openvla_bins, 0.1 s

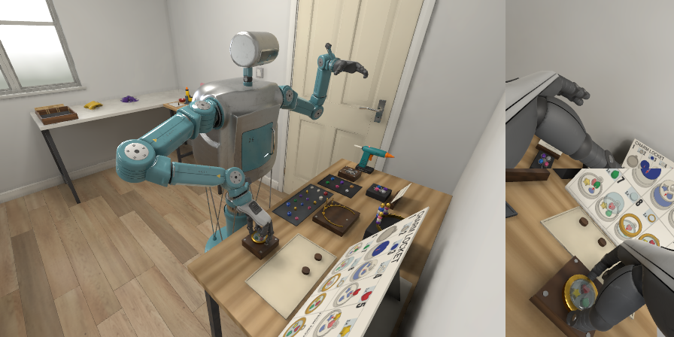R 23 228 804, -1 87 49, 79 31 -53, 34, tips 14 13 124, 15 80 126, 6 45 62. L 418 -407 1007, -26 67 -70, -96 -12 24, 96, tips 15 12 123, 21 -106 124, 4 -106 125. Base. Camera 636, 0 -87 -49

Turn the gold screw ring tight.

128 128 128 128 164 148 51 128 128 128 128 128 128 128 128 128 128 128 128 128 128 128 255 128 128 128 128 128 128 128 128 128 128 128 128
